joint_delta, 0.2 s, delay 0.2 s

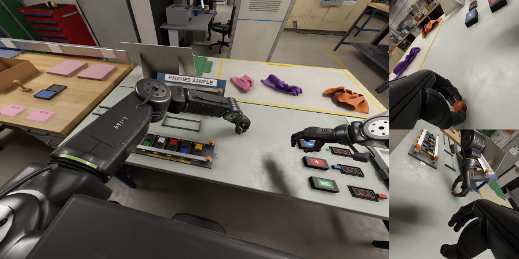R joints 101 78 -115 102 118 -49 -50, 472 -328 981, 0 0 -100, 50 87 0, 30, tips 12 18 105, 20 61 105, 5 61 105, -9 34 56, -18 33 50. L joints 86 2 -114 66 85 -30 17, 571 -119 898, 0 0 -100, -58 81 0, 15, tips 12 -25 104, 20 -52 105, 5 -52 105, -9 -34 55, -18 -33 50. Torso joints 763. Base. Camera 128 14 1427, 60 14 -79, 22 -97 0

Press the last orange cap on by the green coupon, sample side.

R500500500500500500500501t500500500i501500500m500500500r500500500l500500500 L506503502506501496501485t501490498i499506499m500506498r500500498l501500499 B500500500
